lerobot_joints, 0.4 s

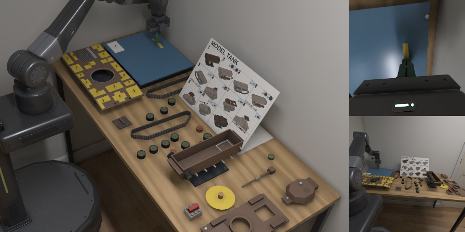R joints -18 68 40 0 71 -71, 754 154 860, 0 0 -100, 100 -1 0, 1. Torso joints 462. Base. Camera -302 -1422 2102, 44 58 -68, 82 -56 5
{"j1.pos": -17.8, "j2.pos": 68.3, "j3.pos": 40.4, "j4.pos": -0.1, "j5.pos": 71.2, "j6.pos": -71.5, "grip.pos": 1, "t1.pos": 462.0, "forward.pos": 0.0, "left.pos": 0.0, "turn_left.pos": 0.0}

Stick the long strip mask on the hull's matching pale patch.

{"j1.pos": -18.0, "j2.pos": 65.7, "j3.pos": 41.8, "j4.pos": -0.1, "j5.pos": 72.4, "j6.pos": -71.2, "grip.pos": 0, "t1.pos": 462.0, "forward.pos": 0.2, "left.pos": 0.0, "turn_left.pos": 0.0}
